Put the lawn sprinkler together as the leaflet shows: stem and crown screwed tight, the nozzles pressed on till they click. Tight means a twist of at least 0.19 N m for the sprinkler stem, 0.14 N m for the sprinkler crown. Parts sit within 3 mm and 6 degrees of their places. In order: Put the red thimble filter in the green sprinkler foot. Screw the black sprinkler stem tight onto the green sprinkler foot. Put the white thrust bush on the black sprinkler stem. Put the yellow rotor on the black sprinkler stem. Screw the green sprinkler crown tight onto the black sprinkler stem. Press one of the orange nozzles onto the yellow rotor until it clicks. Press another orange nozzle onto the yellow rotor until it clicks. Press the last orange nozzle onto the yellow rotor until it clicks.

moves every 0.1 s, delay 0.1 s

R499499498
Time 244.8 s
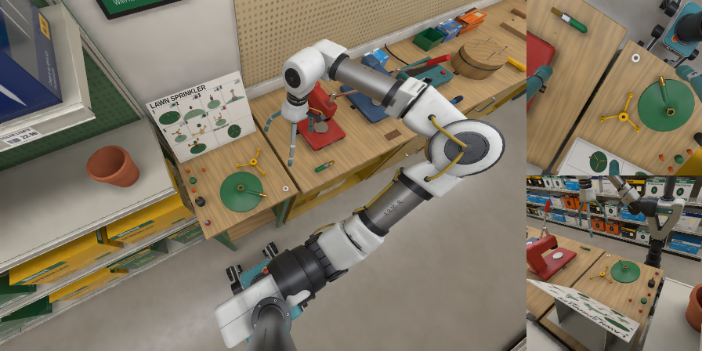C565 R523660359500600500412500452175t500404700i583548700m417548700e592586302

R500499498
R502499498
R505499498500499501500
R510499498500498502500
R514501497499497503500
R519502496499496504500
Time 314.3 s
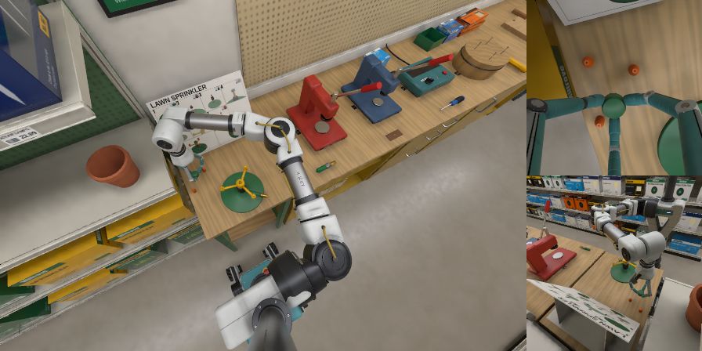C565 R424710350500600500598500479026t500480698i517510698m485509698e513640349

R527477493500448500500
R528479493500448500500
R530480492500448499500
R530481491500448499500
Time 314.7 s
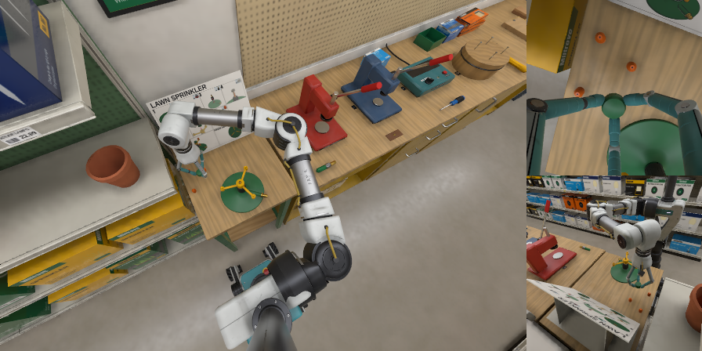C565 R433703348500600500594500534026t500480698i517510698m485509698e521637351

R531482490499449499500
R531484490499449499500
R532485490499448500500
R532487489500448500500e531500503
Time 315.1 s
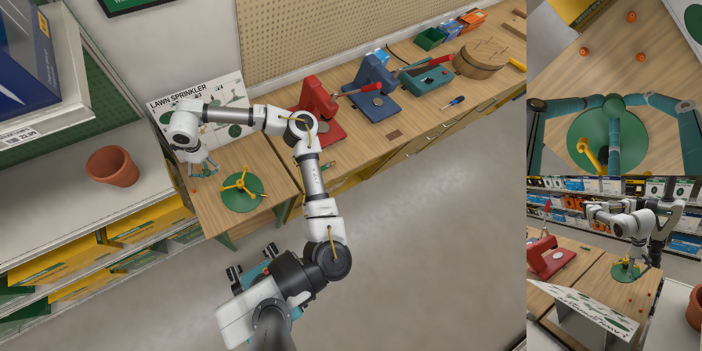C565 R442697346500600500562500579026t500480698i517510698m485509698e530637352

R532487489500448500500t500512497i483489493m515490494e530499502
R532488488500448499500
R533489488500448499500
R533491488500448499500
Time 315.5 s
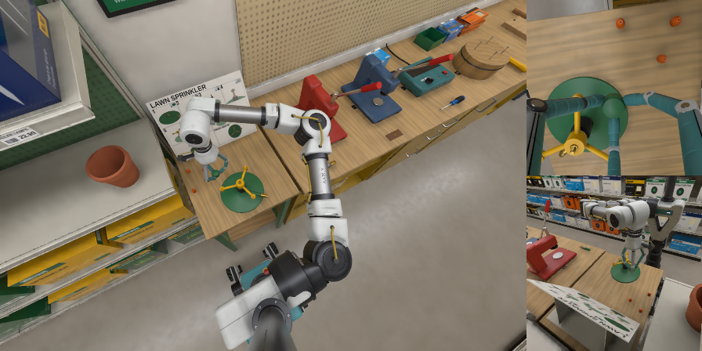C565 R452693343499600500511500599026t500479698i517510698m485509698e539636353

R533491488500448499500
R533493487500448499500
R533493487500448499500
R532496487500449499500e530505498
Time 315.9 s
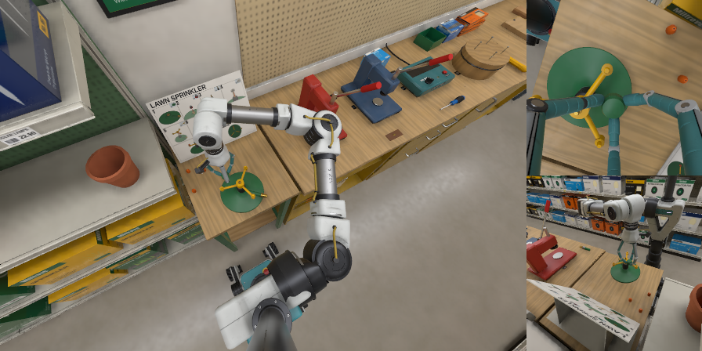C565 R462691339500600500456499590026t500479698i517510698m485508698e547638353

R531498488500449499500
R525502490499449500500
R518505492499451500500
R511504495499463499500
